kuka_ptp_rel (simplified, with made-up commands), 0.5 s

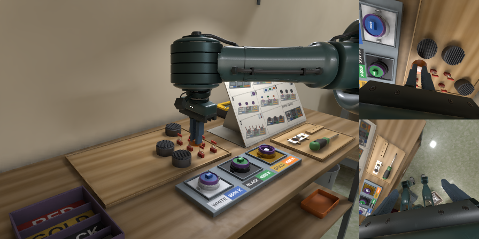R joints 117 36 -92 105 -65 97 -109, 399 -119 312, 0 0 -100, 0 -100 0, 110. L joints 83 106 -96 110 -93 76 -41, 276 531 83, 1 0 -100, 71 70 1, 12. Torso joints 399. Base. Camera -494 521 447, 93 7 -37, 8 -100 1

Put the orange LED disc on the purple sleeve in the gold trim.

L: PTP_REL {A1 -3.05, A2 -10.04, A3 2.82, A4 14.59, A5 -4.51, A6 1.40, A7 25.16}
L: GRIP(8.2)
